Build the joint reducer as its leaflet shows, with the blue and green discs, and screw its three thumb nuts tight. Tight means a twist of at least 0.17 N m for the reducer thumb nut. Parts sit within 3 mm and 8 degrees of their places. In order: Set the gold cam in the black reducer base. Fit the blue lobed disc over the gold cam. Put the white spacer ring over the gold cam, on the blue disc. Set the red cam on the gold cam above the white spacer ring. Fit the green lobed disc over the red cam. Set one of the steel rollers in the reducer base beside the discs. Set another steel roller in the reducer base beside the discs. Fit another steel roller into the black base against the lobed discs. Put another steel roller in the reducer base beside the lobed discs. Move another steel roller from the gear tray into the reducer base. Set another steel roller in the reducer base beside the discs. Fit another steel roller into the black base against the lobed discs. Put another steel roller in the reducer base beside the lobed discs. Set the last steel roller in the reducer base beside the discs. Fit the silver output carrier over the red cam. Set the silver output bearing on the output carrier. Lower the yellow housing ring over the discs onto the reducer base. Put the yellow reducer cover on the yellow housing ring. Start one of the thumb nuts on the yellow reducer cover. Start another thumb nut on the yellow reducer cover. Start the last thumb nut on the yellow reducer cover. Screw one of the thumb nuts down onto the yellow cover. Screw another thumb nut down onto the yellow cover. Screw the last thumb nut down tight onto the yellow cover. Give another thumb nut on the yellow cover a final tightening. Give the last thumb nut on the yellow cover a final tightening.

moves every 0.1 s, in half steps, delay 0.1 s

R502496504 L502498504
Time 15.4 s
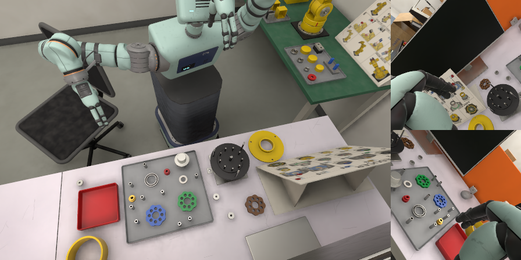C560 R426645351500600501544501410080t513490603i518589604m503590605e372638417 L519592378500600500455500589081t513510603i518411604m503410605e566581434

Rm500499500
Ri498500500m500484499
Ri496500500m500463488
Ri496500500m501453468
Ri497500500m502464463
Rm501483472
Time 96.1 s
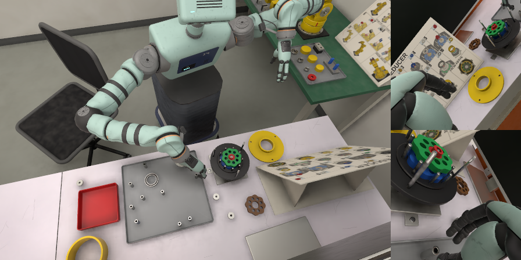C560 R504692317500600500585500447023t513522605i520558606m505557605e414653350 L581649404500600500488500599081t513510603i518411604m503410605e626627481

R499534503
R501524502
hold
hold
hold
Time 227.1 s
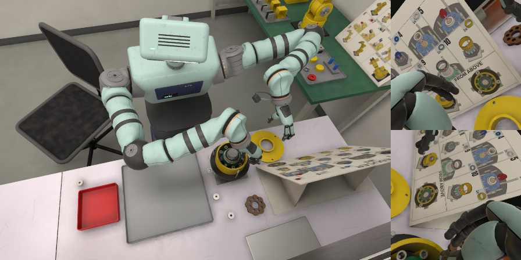C560 R548673323495600503588506453013t512526605i520552605m506552605e460648316 L581674352500600500449499586074t513504605i520418605m506418605e614632433

R410458499500512500500 L495512504498536501500e496510532
R402470498500514500500 L495514504498536501500e498518527
R399474497498514501500 L497514503497536499500e500522520
R398474495498514501500 L498514501498536501500e502524514
R399474497501514502500 L499512503500536500500
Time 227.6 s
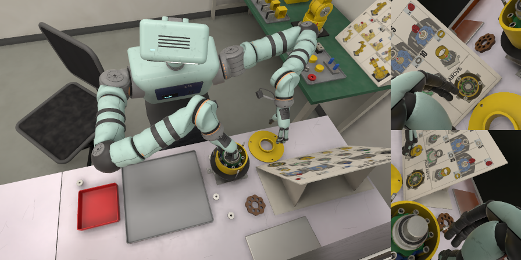C560 R525662322497600502583503444013t512526605i520552605m506552605e440639311 L581679352500600499482501598074t513504605i520418605m506418605e613636441

R399476497501516502500 L499512503500536500500
R399476497500516500500 L498512501500536500500
R399476497500514500500 L498512501500536500500
R399476497501514502500e406488525 L498514501500536500500
R399474497501514502500 L499514503499536498500
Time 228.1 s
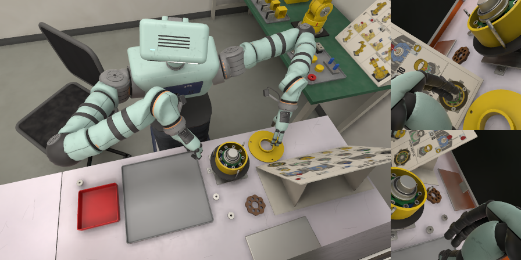C560 R498656321499600501574501433013t512526605i520552605m506552605e413632313 L581683352499600500517500599074t513504605i520418605m506418605e613640444

R399476497500514500500 L499512503499536498500
R399476497500514500500 L498512501500536500500
R399476497501516502500 L498512501500536500500
R401476496501514502500 L498512501500536500500
R403476498498514501500 L499514503500536500500
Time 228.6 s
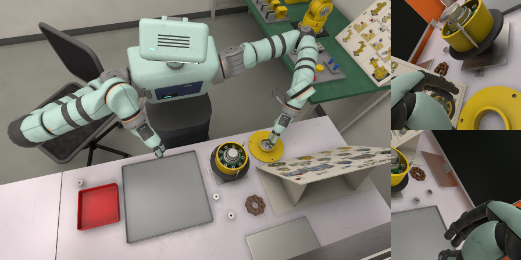C560 R471650320500600500564501423013t512526605i520552605m506552605e386629327 L581688352499600499549501587074t513504605i520418605m506418605e613641442

R419486498498512501500 L499514503499536498500
R447500498501508502500 L499514503499536498500
R471506499 L500516500500532500500
R489504500 L500524500500526500500
L501520502500516500500
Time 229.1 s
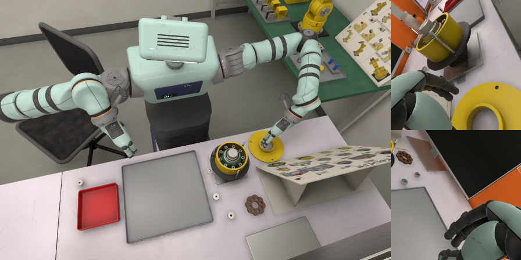C560 R453649319500600500557500418013t512526605i520552605m506552605e369628345 L580693352499600500575501566074t513504605i520418605m506418605e615641437

hold
L499498503
hold
hold
hold
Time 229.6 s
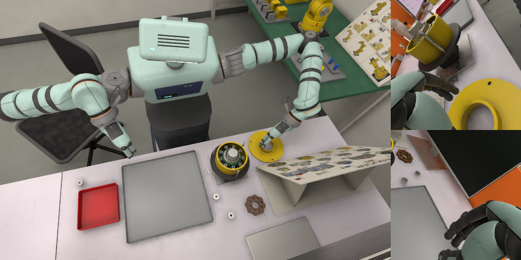C560 R453649319499600500557501418013t512526605i520552605m506552605e369628345 L581696352499600500580501560074t513504605i520418605m506418605e615641435

hold
R498498501 L498498501
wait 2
L499516503
L499536503501500497500
L499538503
L499530503
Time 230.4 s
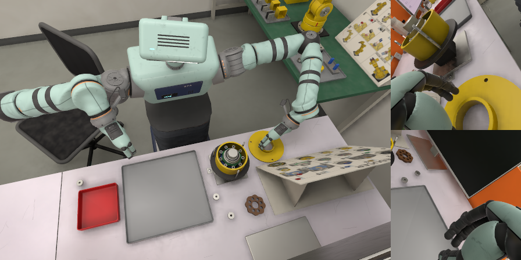C560 R453649319499600500557501418013t512526605i520552605m506552605e369628345 L581701352500600500580500560074t513504605i520418605m506418605e615640434

R499498503499500498500 L501514502
hold
hold
Lt500497500i500503500m500502500
Lt500495500i500505500m500505500
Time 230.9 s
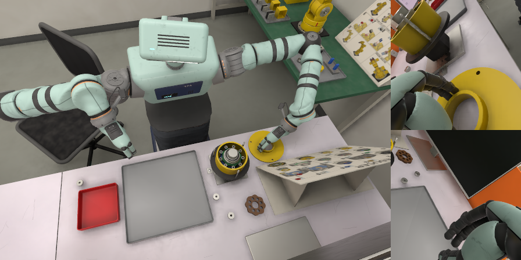C560 R453649319500600500557500418013t512526605i520552605m506552605e369628345 L581705352500600500580500560074t513504605i520418605m506418605e616640433

Li500505500
Lt500496500i500505500m500505500
Lt500496500i500505500m500505500
Lt500495500i500505500m500505500
Li500502500m500502500
Lt500484500i499507500m500506499
Lt501474498i499512500m499511498
Lt501471497i499514500m499513498
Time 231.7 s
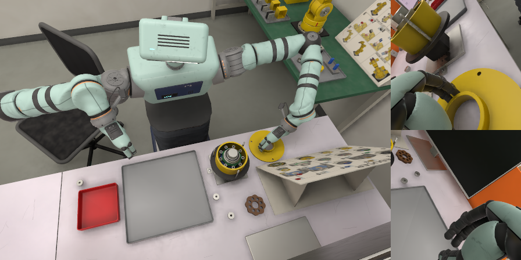C560 R453649319500600500557500418013t512526605i520552605m506552605e369628345 L581705352500600500580500560060t513497605i520425605m506424605e616640433

Lt502470496i499516499m500515498
L496490502e499490492
L496472502
L498450501
L496428500
L491414499
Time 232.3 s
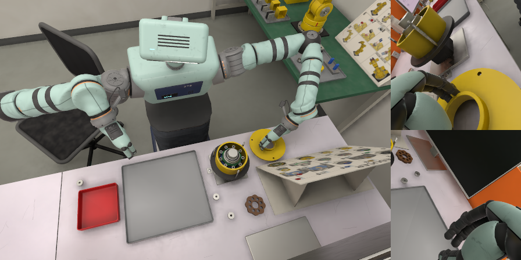C560 R453649319500600500557500418013t512526605i520552605m506552605e369628345 L581700352500600500580500560058t513496605i521426605m506425605e615640434

L487410495
L481410491
L470412486
L459418480
L445430473
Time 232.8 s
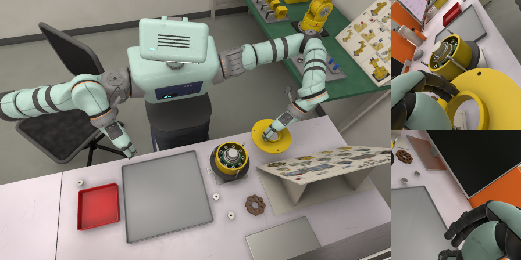C560 R453649319500600500557500418013t512526605i520552605m506552605e369628345 L576676350501600500580500560058t513496605i521426605m506425605e615638432

L434444467
L423464461
L417482457
L414492456
L417498457e472460423
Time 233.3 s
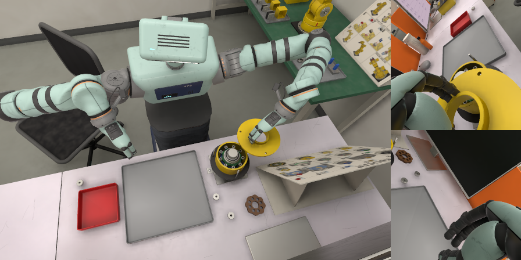C560 R453649319500600500557500418013t512526605i520552605m506552605e369628345 L558664340501600501580499560058t513496605i521426605m506425605e613626415

L419502458
R499496503 L426508464
L451518477
L478526490
L495518498
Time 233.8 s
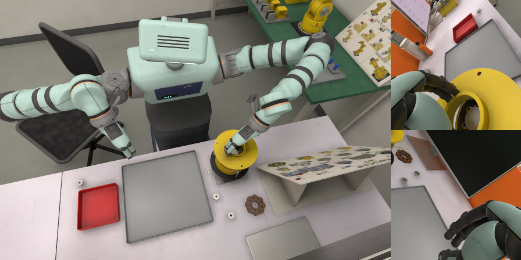C560 R453649319500600500557500418013t512526605i520552605m506552605e369628345 L538667330501600501580499560058t513496605i521426605m506425605e604617398

L501506502
hold
hold
L498504501500498500500
L498512501
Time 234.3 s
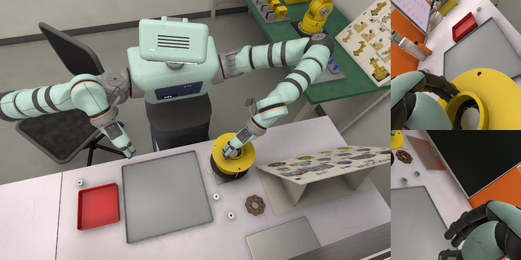C560 R453649319500600500557500418013t512526605i520552605m506552605e369628345 L537669329500600500580500560058t513496605i521426605m506425605e604617397

L498510501498498501500
L499506503
L499506503
L501506502
hold
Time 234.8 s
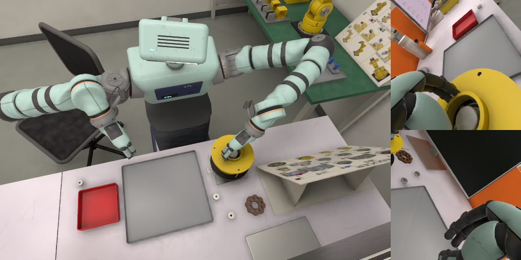C560 R453649319500600500557500418013t512526605i520552605m506552605e369628345 L537673329500600500579500562058t513496605i521426605m506425605e604617396

hold
hold
L499506503
L499516503
L499512503
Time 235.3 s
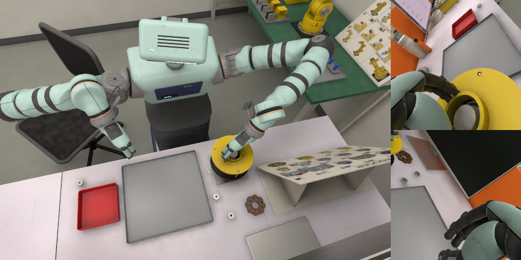C560 R453649319500600500557500418013t512526605i520552605m506552605e369628345 L537674329500600500579500562058t513496605i521426605m506425605e604618396

hold
hold
hold
L501494502500500500500
L501488502
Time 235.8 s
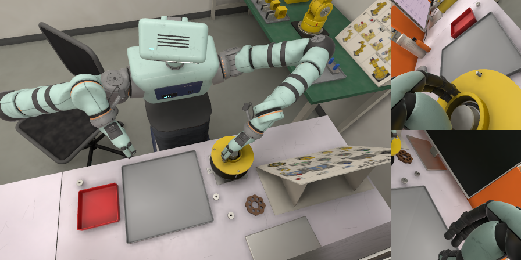C560 R453649319500600500557500418013t512526605i520552605m506552605e369628345 L537675329501600500579500562058t513497605i521427605m506426605e604618395

L501492502t503470496i498514499
L501500502
L501506502
L501506502
L501502502
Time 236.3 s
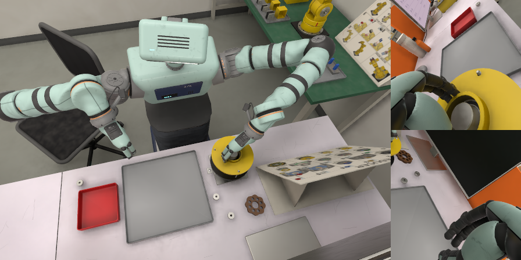C560 R453649319500600500557500418013t512526605i520552605m506552605e369628345 L537675329501600500579500562058t513497605i520426605m506426605e604618395

hold
hold
L499500503t501485499i499507500m500507499
L499500503500498500500t500501500i500501500m500501500
L501498502i500499500m500499500
L501498502500500500500t500501500i500498500m500498500
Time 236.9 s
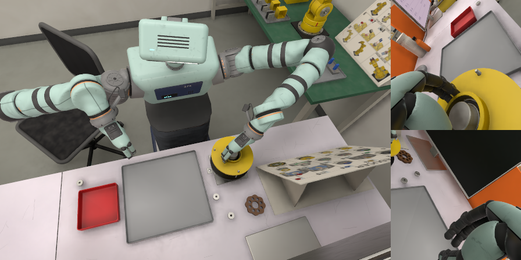C560 R453649319500600500557500418013t512526605i520552605m506552605e369628345 L537676329500600500578500562061t513499604i520425605m506425605e604618395

Lt501501500i500498500m500498500
Lt500502500i500497500m500497500
Lt500505500i500494500m500494500
Lt500503500m500493500
L499496503m500494500
L502490504
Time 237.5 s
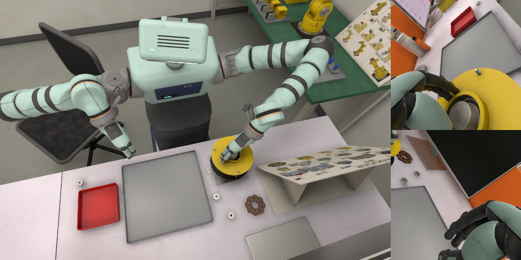C560 R453649319500600500557500418013t512526605i520552605m506552605e369628345 L537676329500600500578500562073t513503604i520418605m506418605e604618395

L507474506500496500500m500501500
L513456510500492500500
L527440519500482500500m500502500
L544434527500472500500
L549432529500468500500m500501500
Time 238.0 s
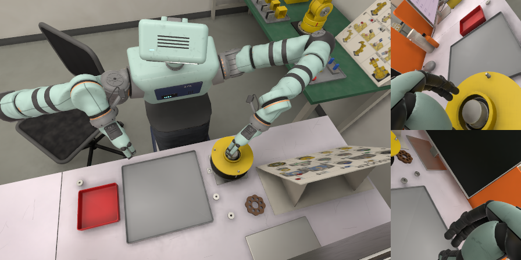C560 R453649319500600500557500418013t512526605i520552605m506552605e369628345 L542666331500600500572500570073t513503604i520418605m506418605e606617401

L549432529500466500500
L549434529500466500500
L546438526500470500500
L535460520502478499500
L521484513502484499500
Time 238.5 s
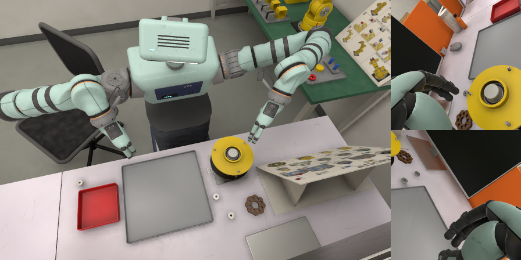C560 R453649319500600500557500418013t512526605i520552605m506552605e369628345 L555649338499600499548501588072t513503604i520418605m506418605e611622415

L509496507
hold
hold
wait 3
L503498503500498500500
L506498504499496498500
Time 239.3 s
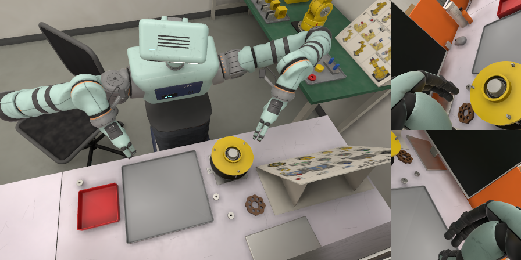C560 R453649319500600500557500418013t512526605i520552605m506552605e369628345 L557649339500600500544500590072t513503604i520418605m506418605e612624416

L507496506499496498500
L507496506499496498500
L509498505499494498500
L510498504499494498500
L510498504498494501500
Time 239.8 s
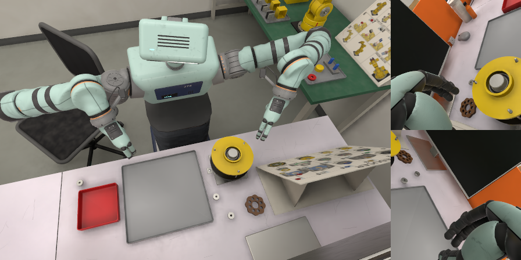C560 R453649319500600500557500418013t512526605i520552605m506552605e369628345 L560649340501600499539500592072t513503604i520418605m506418605e612625418

L510498504498492501500
L510498502500492500500
L507498501500494500500
L505500502499496503500e506506498
L501498502499496503500e508508494
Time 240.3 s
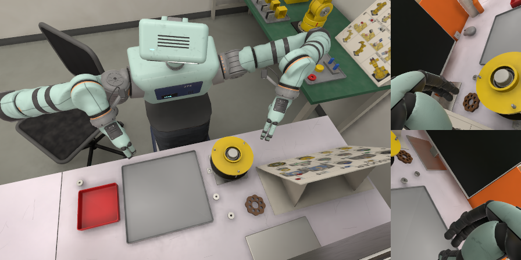C560 R453649319500600500557500418013t512526605i520552605m506552605e369628345 L562649340500600499533501594072t513503604i520418605m506418605e613627419

L498498501e509506485
L496496500501498502500e506504484
L491498499e505502481
Re504508490 L487500499e503502481
L489498500e502502484
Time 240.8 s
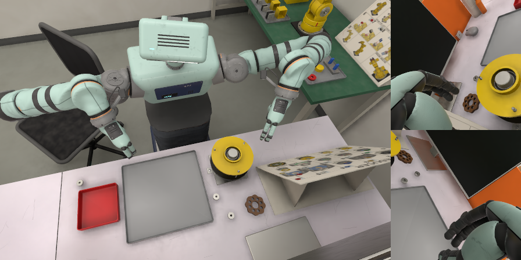C560 R453649319500600500557500418013t512526605i520552605m506552605e369628345 L561649340498600499532502595072t513503604i520418605m506418605e614629417

L490496502e501504482
L490494502502500499500e503502481
L488496503e500498480
L490496502e500498485
L492496501499502498500e501500487
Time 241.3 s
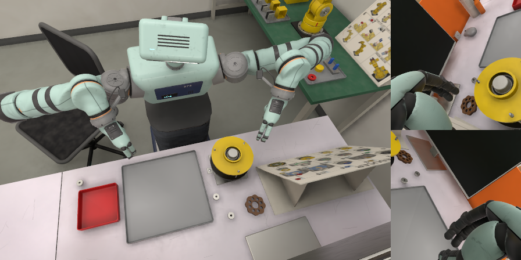C560 R453649319500600500557500418013t512526605i520552605m506552605e369629345 L558649339499600500531500595072t513503604i520418605m506418605e614628413

L492496501e499498487
L494496502
hold
L499496503
hold
hold
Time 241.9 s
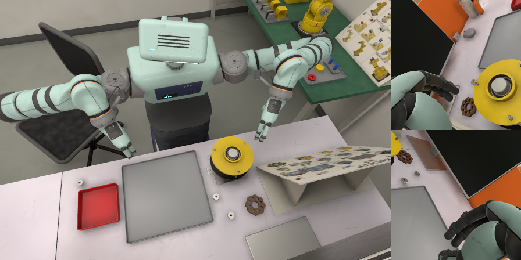C560 R453649319500600500557500418013t512526605i520552605m506552605e369629345 L557649339500600500532500595072t513503604i520418605m506418605e614627412

hold
Li499500500m500502500
Lt499502500i497498500m499514497
Lt499505500i495495500m498536483
Lt500506499i494494499m499540468
Lt500505499i495496499m501529465
hold
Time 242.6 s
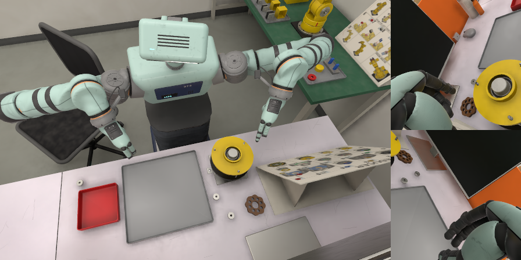C560 R453649319500600500557500418013t512526605i520552605m506552605e369629345 L557649339500600500532500595061t513508604i515412604m504457582e614627412

hold
Lm500501494
Lt500498501
L495492498500496500500t500490501i500506501m500500497
L489484489500490500500t500488501i500511501
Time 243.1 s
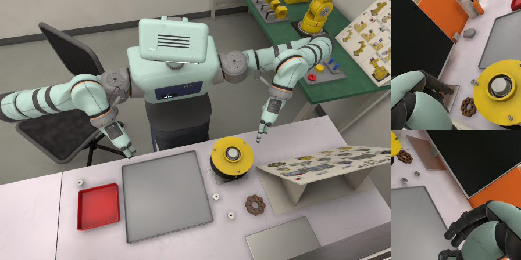C560 R453649319500600500557500418013t512526605i520552605m506552605e369629345 L557649339500600500532500595060t512510604i513411604m505464563e614627412

L479494476500480500500t500489501i500511501
L470514465500470500500t500491500i500512500
L466526460500466500500i500513500
L466530460499466498500t500497498i500512500
L464530461499464498500t500493499i500505500
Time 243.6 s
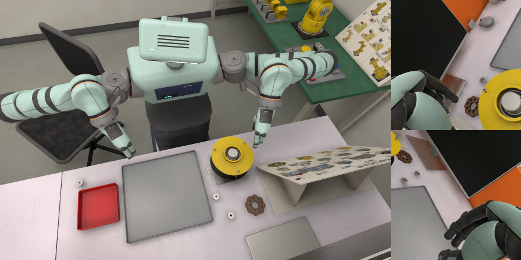C560 R453649319500600500557500418013t512526605i520552605m506552605e369629345 L550652331500600501508499600035t513495605i513431605m505463563e613630394

L464530461500464500500t500499500
L466530460498464501500t501492500i501509499m500500498
L466532460497464499500t500498500i500502500m500500499
L463532459499464498500t500495500
L465530458500464500500t500496500i500502500
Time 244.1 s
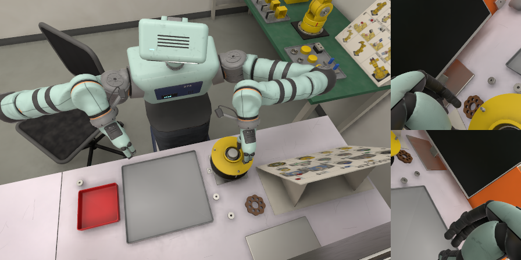C560 R453649319500600500557500418013t512526605i520552605m506552605e369629345 L541661319500600501474499597025t513488604i513438605m505463562e604629373

L466530460498466501500t501487498i501512498m500500498
L466532460498466501500t500498500i500501500m500500501
L466536460498464501500i499495500
L466540460500464500500t499505501
L468552461500466500500
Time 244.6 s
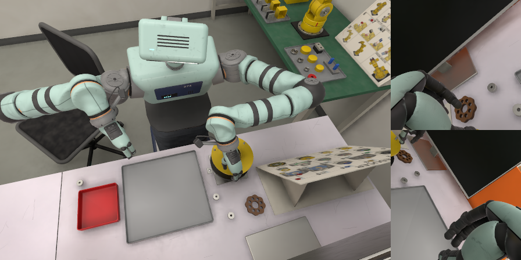C560 R453649319500600500557500418013t512526605i520552605m506552605e369629345 L531671307500600501443499582020t513483604i513439605m505464562e589625357

L469566463498468501500
L475576472498472501500e449542456
L485580480498480501500
L492574491500488500500
L497558497
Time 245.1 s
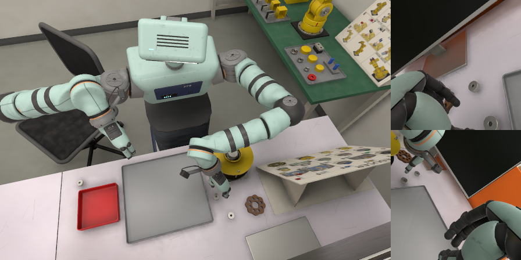C560 R453649319500600500557500418013t512526605i520552605m506552605e369628345 L524691298500600501425500566023t513485605i513436605m505463563e574632345

L500534500
L502512504
hold
hold
hold
hold
